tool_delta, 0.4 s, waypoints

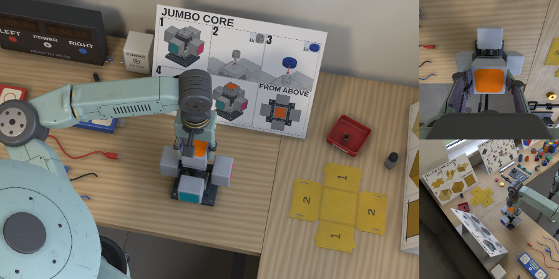R -16 1362 736, 0 100 0, 98 0 -20, 55. Base. Camera 2278, 1 87 49, 100 -1 0

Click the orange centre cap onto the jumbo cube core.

R500501505500500500489 B500500500
